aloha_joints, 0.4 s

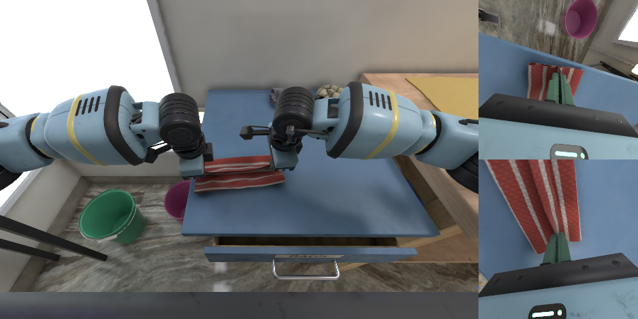R joints 111 29 -87 104 -107 87 -20, 519 -98 148, 16 1 -99, 98 9 16, 2. L joints 112 31 -88 109 73 -89 -6, 495 107 149, 15 1 -99, 98 10 15, 2. Torso joints 356. Base. Head 0 52. Camera 207 0 570, 62 0 -79, 0 -100 0
[1.947, 0.544, -1.541, 1.904, 1.272, -1.546, -0.106, 0.02, 1.940, 0.509, -1.526, 1.811, -1.874, 1.515, -0.357, 0.02, 0.356, 0.000, 0.000, 0.000, 0.000, 0.906]

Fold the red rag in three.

[1.937, 0.548, -1.543, 1.933, 1.269, -1.551, -0.082, 0.24, 1.933, 0.523, -1.528, 1.846, -1.874, 1.520, -0.337, 0.25, 0.356, 0.000, 0.000, 0.000, 0.000, 0.906]
